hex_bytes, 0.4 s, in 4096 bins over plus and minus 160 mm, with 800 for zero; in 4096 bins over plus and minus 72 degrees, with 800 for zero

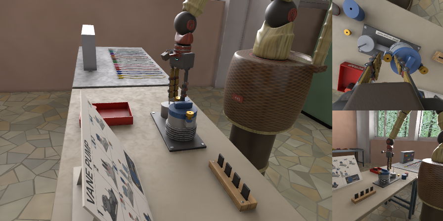R 75 358 910, 0 100 0, 64 0 -77, 43. Base. Camera 515, 3 43 90, 100 -7 0

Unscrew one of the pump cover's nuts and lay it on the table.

80A7FC811800800800F9B800800800
